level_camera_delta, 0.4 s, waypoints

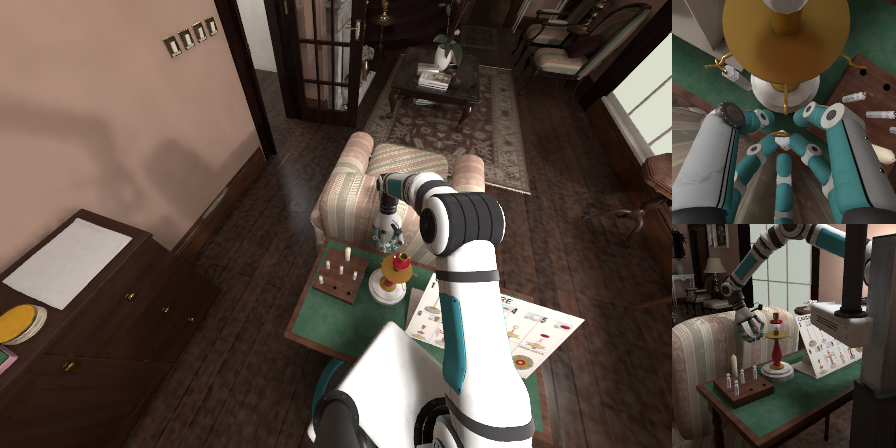R 198 772 417, 8 90 -43, -70 36 61, 33, tips 0 -30 147, 29 -10 147, 8 10 146, -18 25 146, -12 -4 147. Base. Camera 1705, 0 83 56, 100 0 0

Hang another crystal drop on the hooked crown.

R499500499500500500485t500500500i500500500m494494496r500499500l506504497 B500500500
